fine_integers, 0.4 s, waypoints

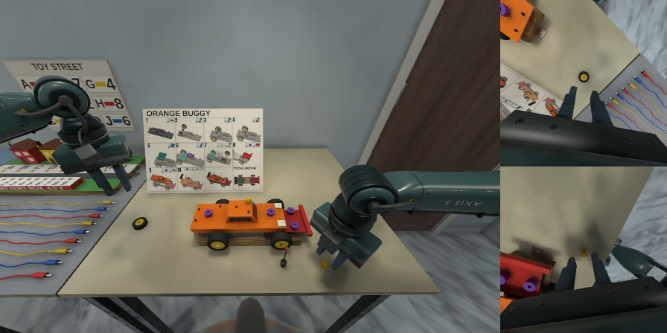R 313 -180 46, 1 -1 -100, -84 -55 0, 29. L 419 321 159, 0 0 -100, -44 90 0, 27. Base. Head 0 35. Camera 117 0 433, 82 0 -57, 0 -100 0
31273,-17955,4562,27605,-14949,110,2873,41886,32059,15923,7138,-30571,9,2663,0,0,0,9,6096

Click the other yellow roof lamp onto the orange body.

31235,-17993,1402,27612,-15111,45,2873,41904,32040,15950,7137,-30571,7,2663,-3,-1,0,38,6104
